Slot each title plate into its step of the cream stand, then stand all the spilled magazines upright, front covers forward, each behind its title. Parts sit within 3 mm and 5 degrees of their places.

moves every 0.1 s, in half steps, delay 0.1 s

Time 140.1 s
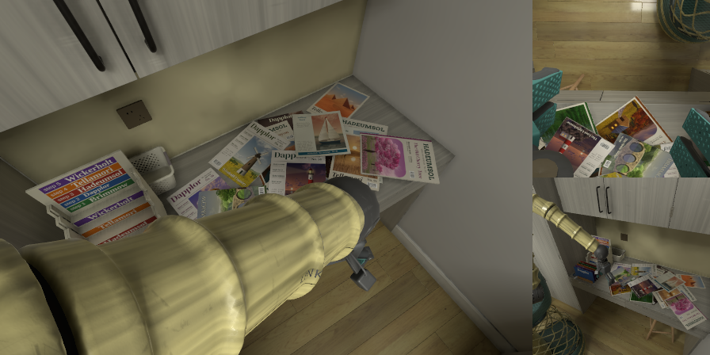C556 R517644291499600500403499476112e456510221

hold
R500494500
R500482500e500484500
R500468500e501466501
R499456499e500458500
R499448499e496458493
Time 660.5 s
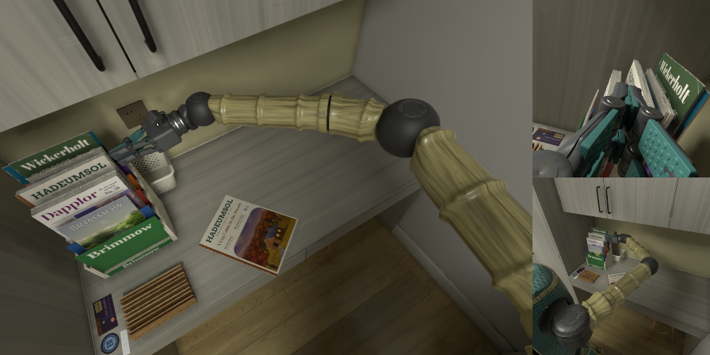C556 R401634359415512449449500586000e561611348

R557500534
R552500530e540506509
R540498523
R527500516
R513498507
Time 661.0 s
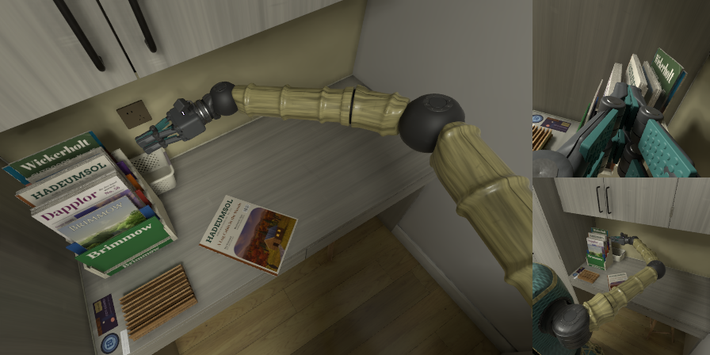C556 R414634367415512449449500586000e573611350

hold
hold
hold
R494512492492500497500
R490524484483502494500
R483538477473504490500
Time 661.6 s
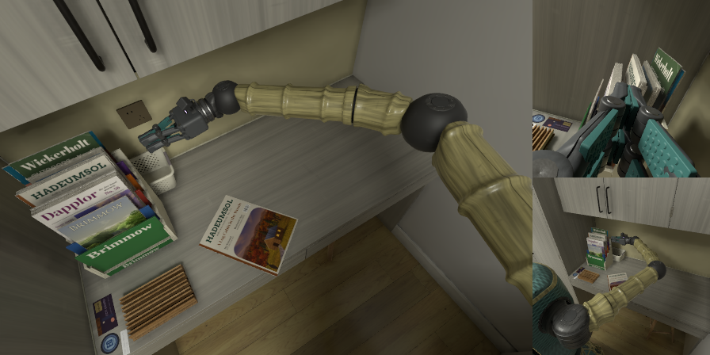C556 R415635367415512449449503586000e573612350

R480546469466504486500
R479558462460504483500
R482564459456506482500
R493570462456508479500e501540496
R507570467458508477500
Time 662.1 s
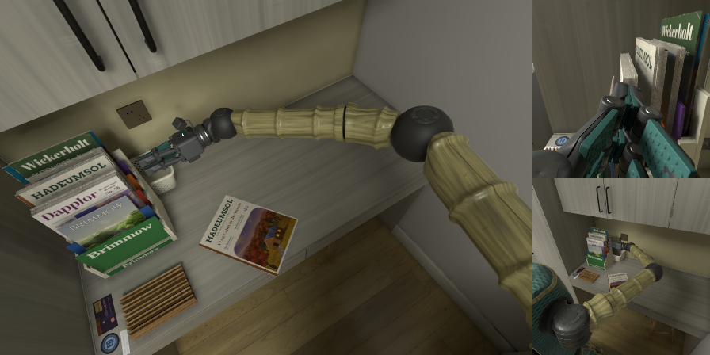C556 R410649359414506449455538581000e570619349

R524574470459508473500
R538578473460508469500
R558580479466508466500
R575582484470508465500e552482510
R588578492475506463500e559472509
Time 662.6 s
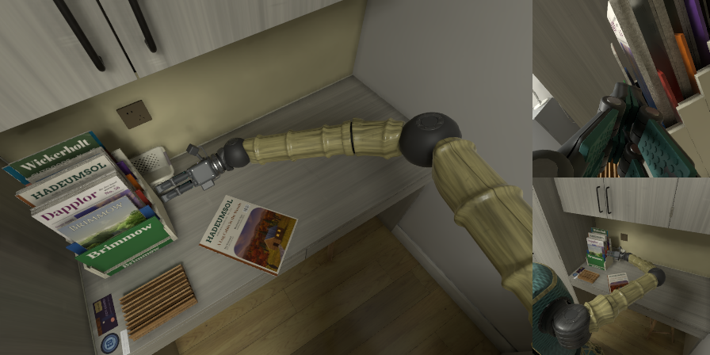C556 R418670351412511453477575562000e578622350

R596572497480504463500
R600566501484502465500
R603566501486502466500
R603564501487502465500
R603562504487500465500e528450503
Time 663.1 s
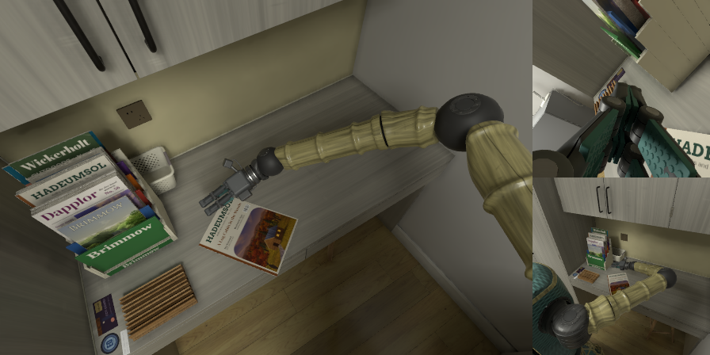C556 R444690350417531454507589546000e593612352

R602562506487500465500
R599562503489500466500
R585556503490500470500e508470500
R568556503492500477500
R544554501496500484500
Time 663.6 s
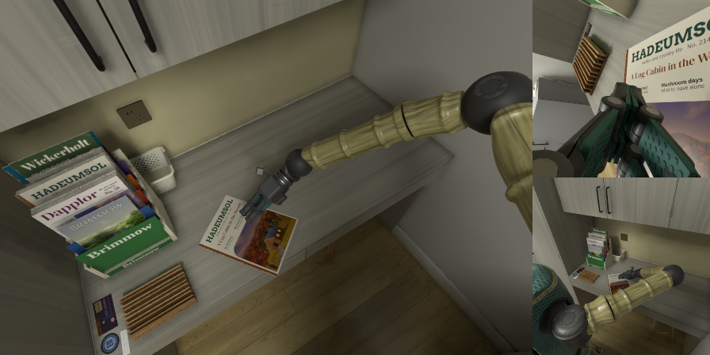C556 R471707351428549450535587534000e601602352

R524550501499498490500
R508540500
R503534500500500497500
R500518500
hold
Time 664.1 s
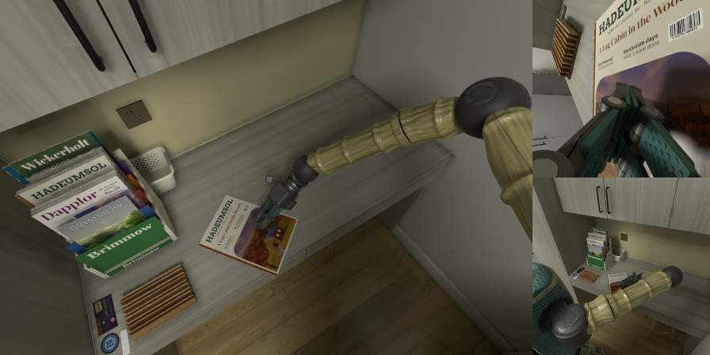C556 R478720351432553449542585532000e599606352

hold
hold
R499500499
R499504499
R499510499
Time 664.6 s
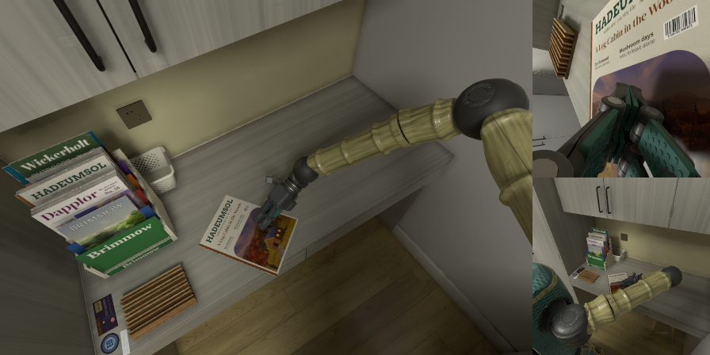C556 R478721351432553449542585532000e598606352

R500512500
R500510500
R500510500
R499510499
R499512499
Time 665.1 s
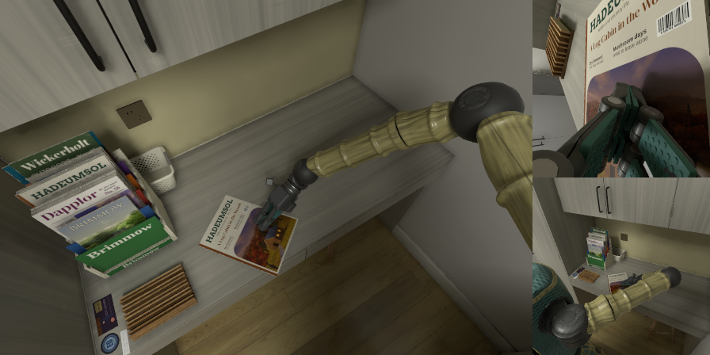C556 R478724351432553449542585532000e597608352

R500512500
R500500500
hold
hold
hold
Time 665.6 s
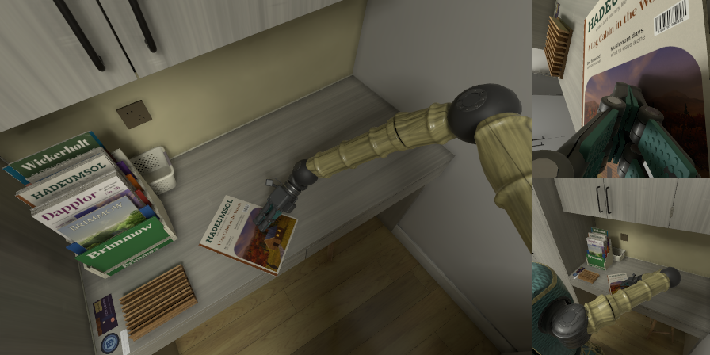C556 R478724351432553449542585532000e597609352

hold
hold
hold
R501506499
R501512499
R501514499
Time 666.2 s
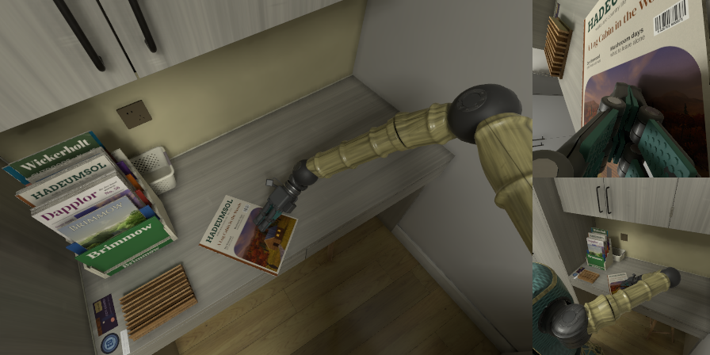C556 R478725351432553449542585532000e597609352

R504512499
R520512497501506499500
R538510496501510499500
R552512496501512499500
R554512497500514497500
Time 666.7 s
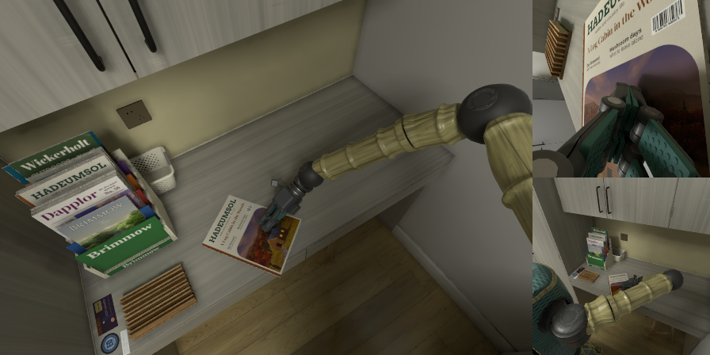C556 R482724351429552452543585530000e602609352

R552510496500514497500
R552512496501512499500
R552512496501512499500
R552510496500514497500
R552510496500514497500
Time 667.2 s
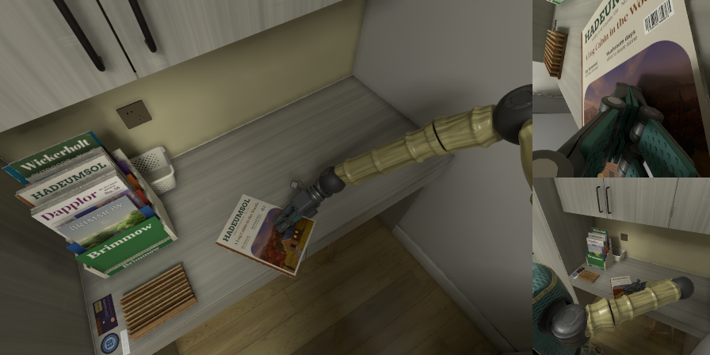C556 R495724350424552462546586524000e618608350

R552512496500514497500
R552510496500512497500
R552510496501512499500
R551510497501514499500
R551510497501514496500
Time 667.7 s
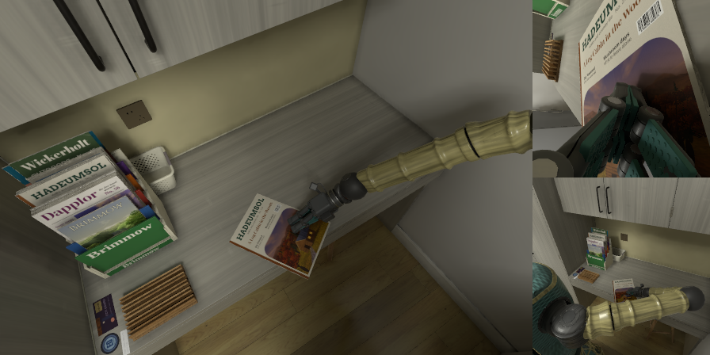C556 R509724349419551473549586517000e638609344

R552510496501514496500
R552510496500514497500
R552510496500514497500
R551510497500512497500
R544510499500510497500
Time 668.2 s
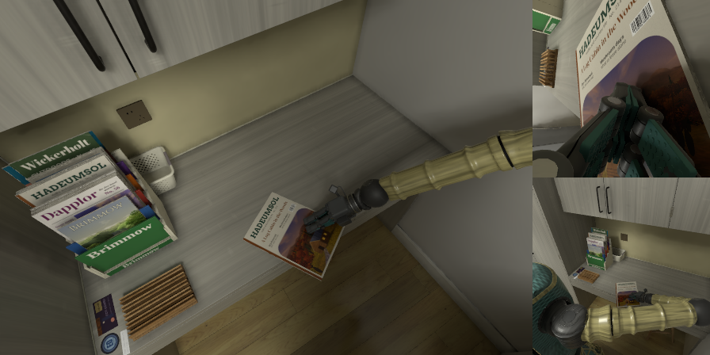C556 R521725349417552482551585511000e650610339

R534510497501508499500
R520510497501506499500
hold
R503510500
hold
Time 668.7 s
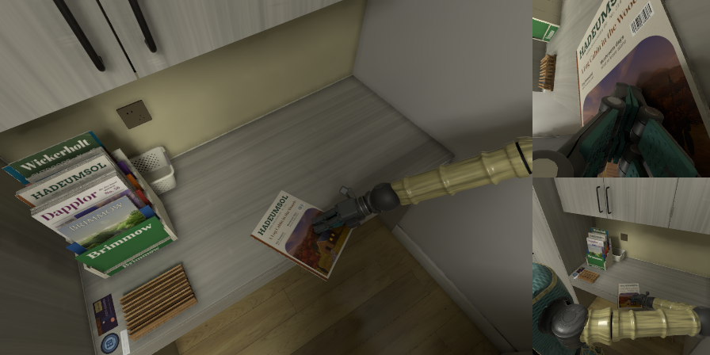C556 R526725348415552487551586508000e658611334

hold
R503514500
hold
hold
R507512501
R523512511
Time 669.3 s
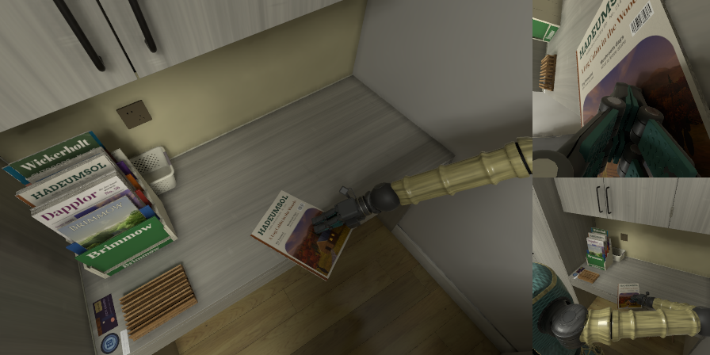C556 R526725348415551487551586508000e658611334

R540512523
R549510530
R549510533
R549510533
R549510533
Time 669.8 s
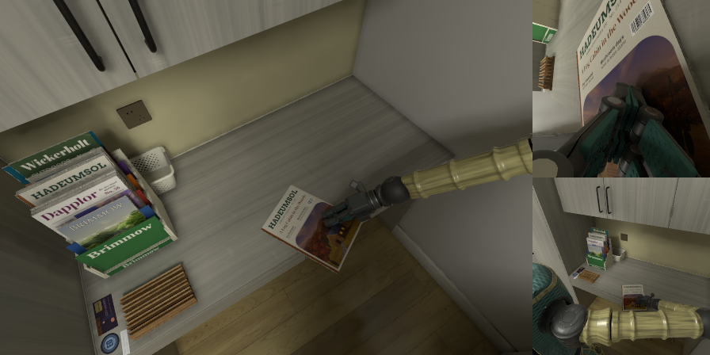C556 R536725354415551486551586508000e662608333

R551510534501500496500
R551510531
R551510534
R549510533
R551510531
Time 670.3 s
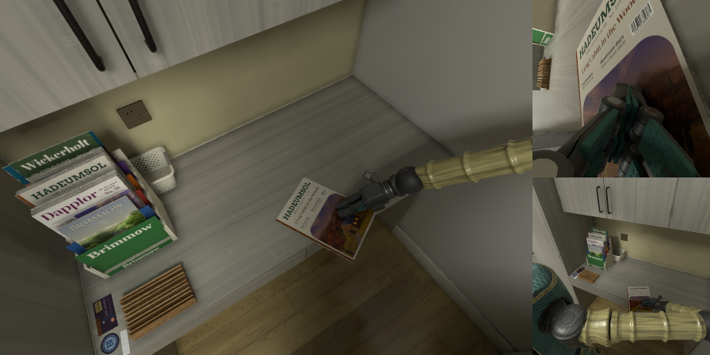C556 R549725363415552486551586508000e665605330

R549510530
R542510528
R531510520
R517510511
R507510504
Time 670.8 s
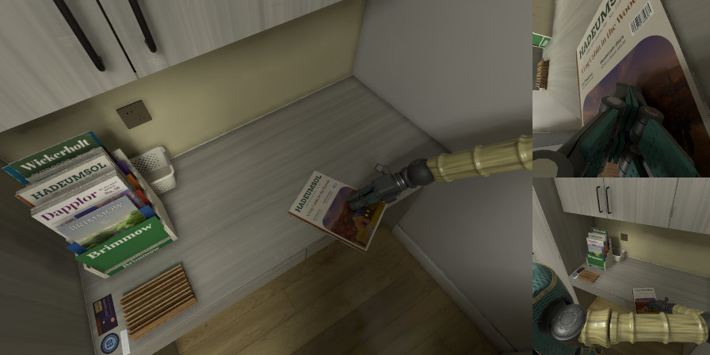C556 R559725369415552486551586508000e668603329

hold
hold
R504490501
R507470496501504499540
R511460472503512506540
R520464443501520513540
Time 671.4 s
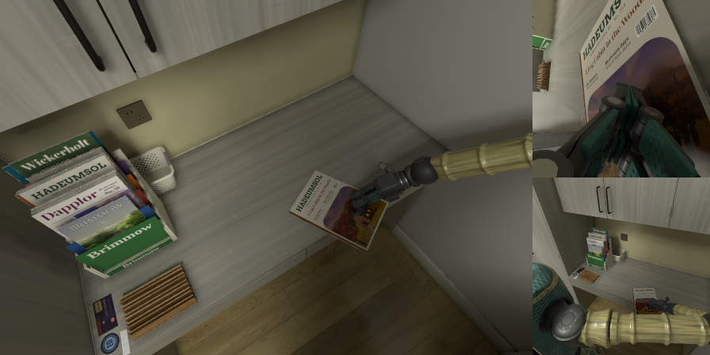C556 R560721369415552489551586507003e670601327

R530476419503528520540e603536405
R535490408503534523519e600542397
R538498408501534524500e582534407
R534498415503532523500e561526422
R530502417503532523500e542522441
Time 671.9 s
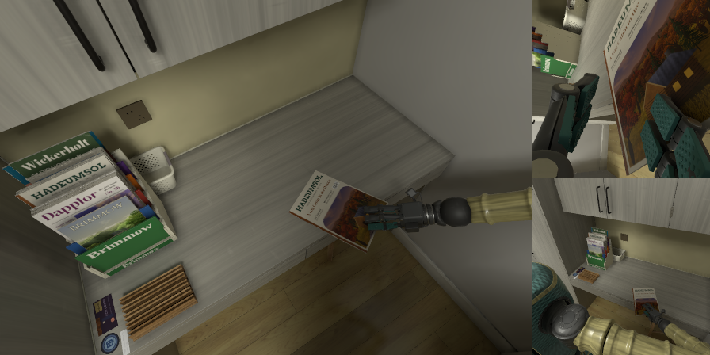C556 R569716347408535515535594497056e694608304

R531506415503530525500
R528522432506524528500
R520546460510516533500
R503556486510508530500
R479546504508502523500
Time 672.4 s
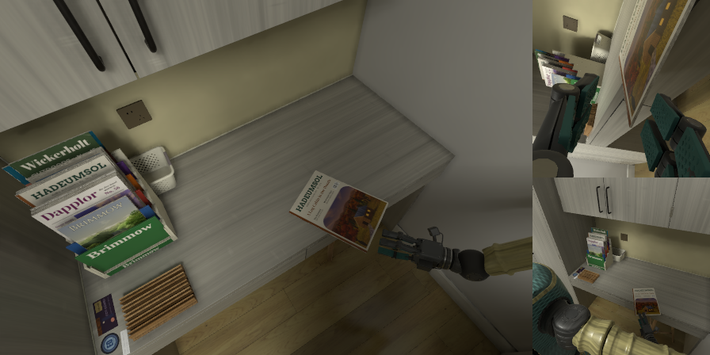C556 R576723330408510537509600497056e696615300

R460526511506498514500
R452510514
R455502517501500501500
R462500516
R476500510500500500460
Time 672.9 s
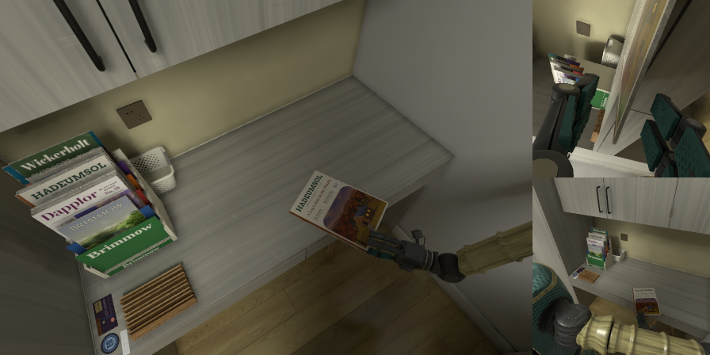C556 R566728334407500538500600500056e682624315

R489500503500500500460
R497498500500500500460
R499498499500500500460
R499500499500500500480
hold
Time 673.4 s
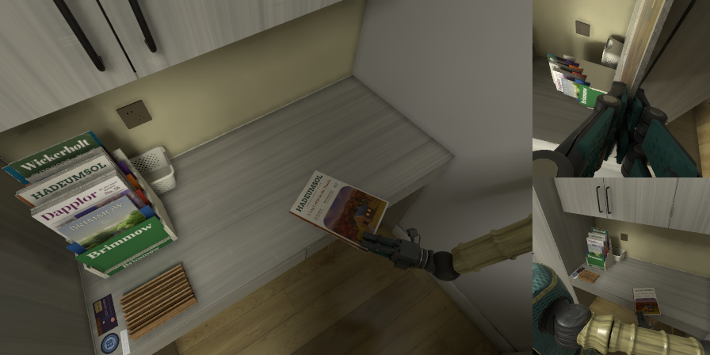C556 R564728335407500538500600500004e680625316

hold
hold
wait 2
R500476500506500503500
R499450499511500506500
R493434496514506508500
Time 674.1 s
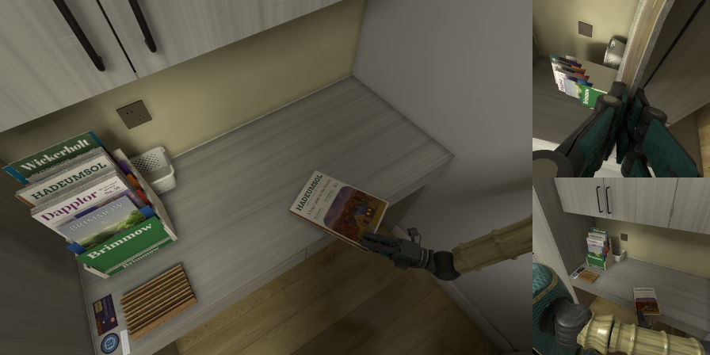C556 R564725335407498538499600502003e681625316

R483432494516512510500
R465454490511524508500
R452482486506538503500
R442496484503546503500
R438500486501546501500
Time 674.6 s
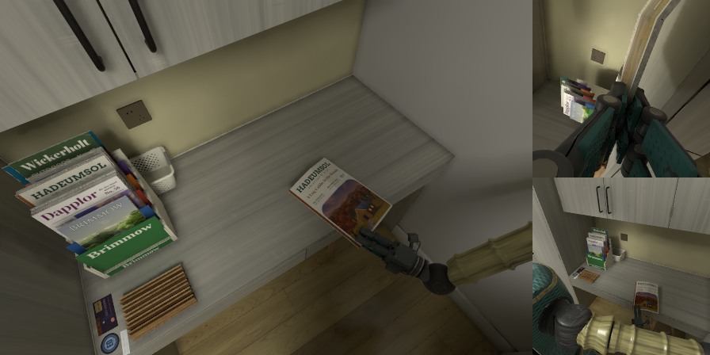C556 R556714333419491559497599511003e681626315

R436502490500546500500
R438504497500548500500
R438506503500548500500
R439508504499544501500
R446514506499538501500
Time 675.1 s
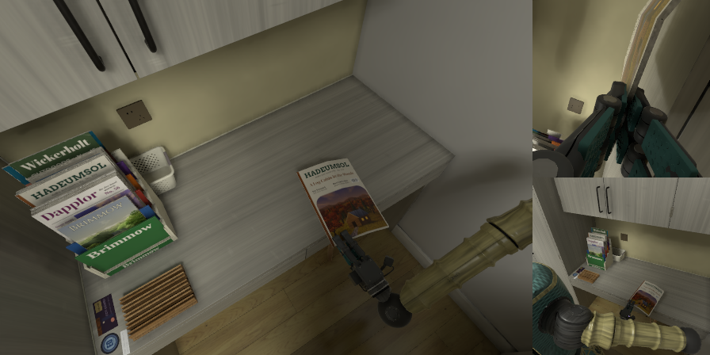C556 R540715332455493589502600509003e657648326

R459522504497530500500
R475534503494518503500
R486544500492510503500
R494542500493504501500
R497534500496500501500
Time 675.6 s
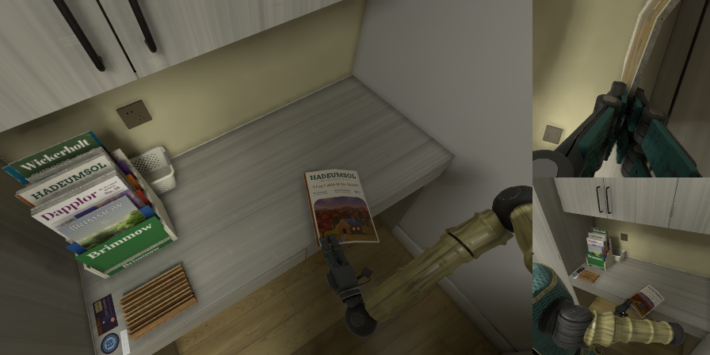C556 R533724333474499597501600502003e640664327

R497518500
R499506499500500500500
hold
hold
R500498500500500500540
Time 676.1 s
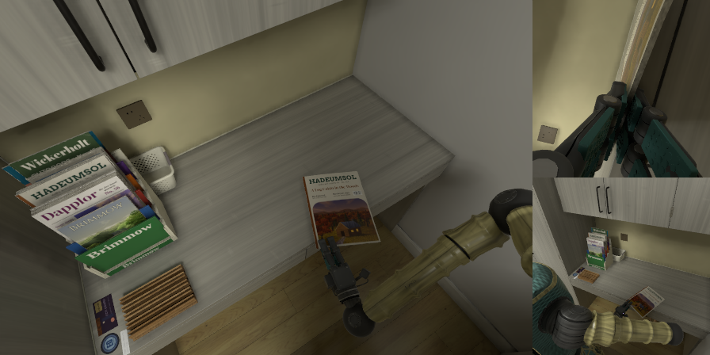C556 R532727333474500597500600500003e638666326

R500498500500500500540
R500498500501500499540
R500500500501500499532
hold
hold
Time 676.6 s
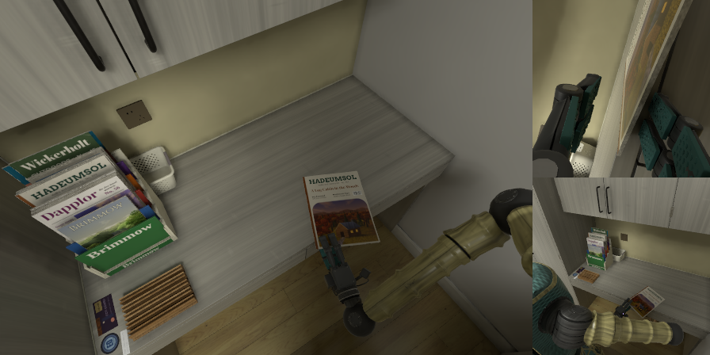C556 R532727333474500597500600500052e639666326

R501500499500498500500
R514500497500490500500
R528498497500482500500
R542498497500470500500
R552498499500460500500
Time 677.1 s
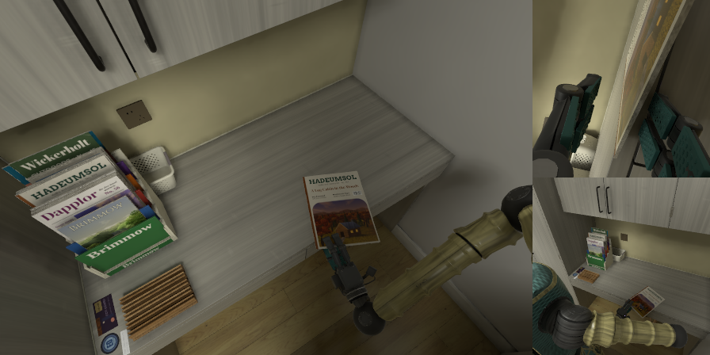C556 R536727332465500594500600500052e644662326

R557500503500456500500
R555500510500454500500
R554500514500452500500
R552500516499452499500
R552500516499454499500
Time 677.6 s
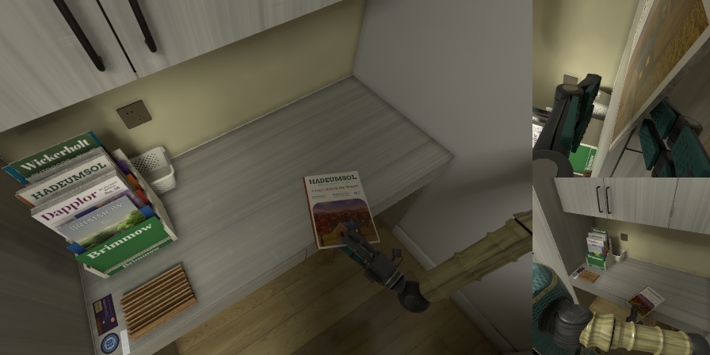C556 R551727335430499571500600500052e667641322

R552500518501454499500
R552502518501452499500
R552502518499454499500
R548500517499458499500
R541500516500462500500e510476496
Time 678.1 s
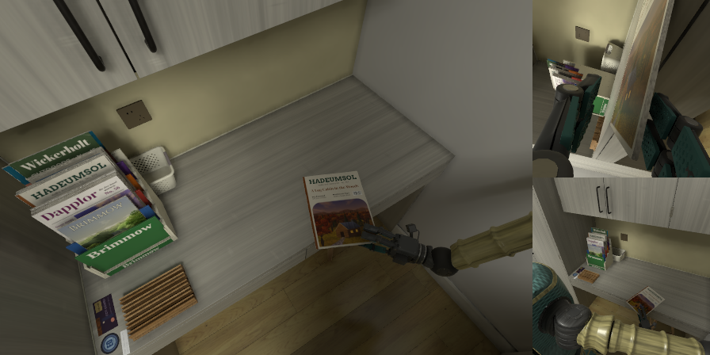C556 R565727339407500536500600500052e680625316

R531500511500472500500
R520500506500482500460
R507498501500492500460
R500498503501498499460
R499500499501500499462
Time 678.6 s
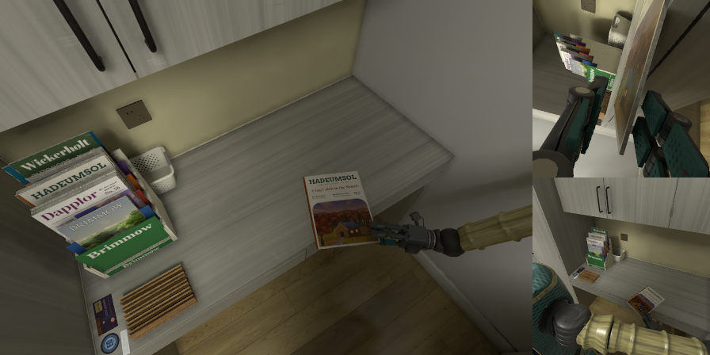C556 R572727341402500518500600500026e682620316

R499500499500500500500
hold
hold
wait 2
R499476499504500504500
R499452499508500508500
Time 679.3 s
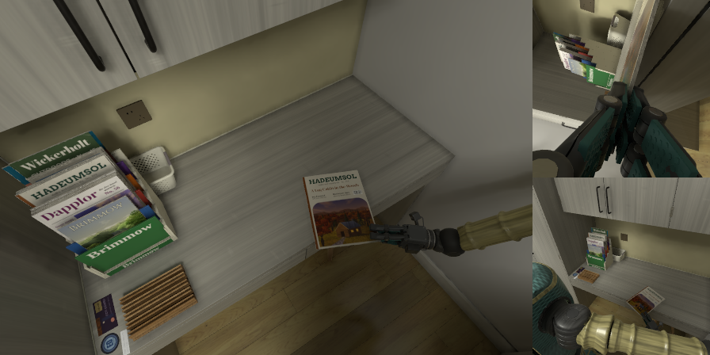C556 R571727341402500518500600500003e682620316

R493436496513504513500
R484434490513510513500
R463456480510524510500
R448480470504536507500
R438494463501542504500
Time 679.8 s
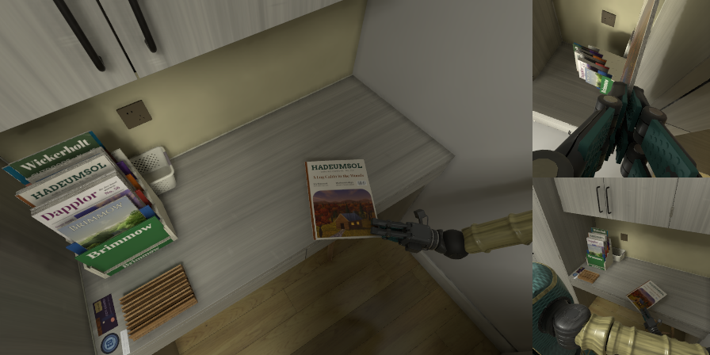C556 R568713339404491527493599509003e687618311

R432498463501544501500
R429502466501546501500
R429504472500546500500
R426506477500544500500
R425506482500544500500
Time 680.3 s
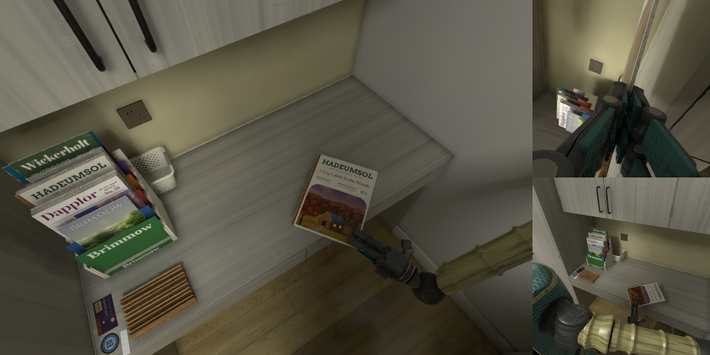C556 R550713331426490566497599511003e674634319

R426508486500544500500
R429510489499544501500
R439516490497536500500
R452524491494526500500
R472536494493516501500
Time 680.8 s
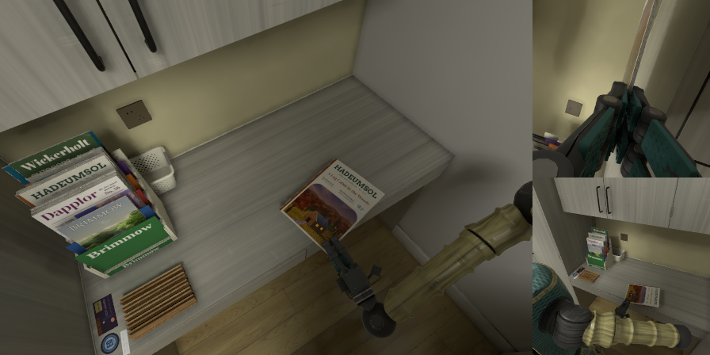C556 R532716327459493591501600508003e646659327

R486542497493508501500
R494540500493502501500
R497532497496500501500
R500518497
R500504500500500500500
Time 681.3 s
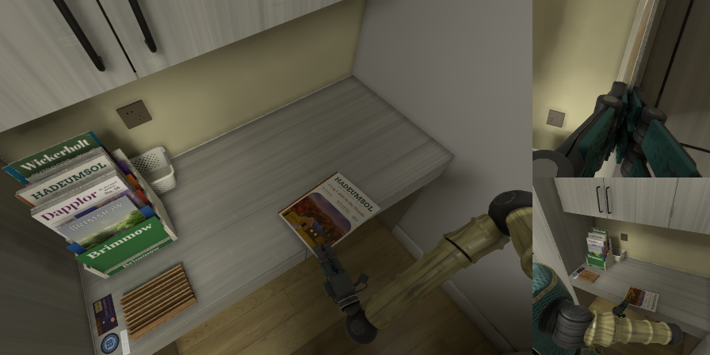C556 R528726327466500594500600500003e638667325

hold
hold
R499500499500500500540
R499500499500500500540
R500500500500500500540
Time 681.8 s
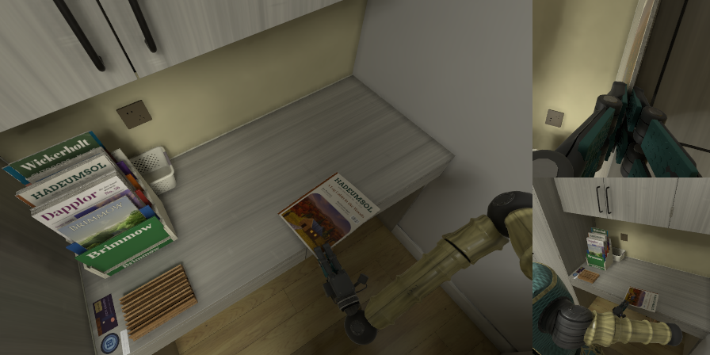C556 R528727327466500594500600500003e638668325

R500498500500500500533
hold
hold
R501500501
R517500511500496500500
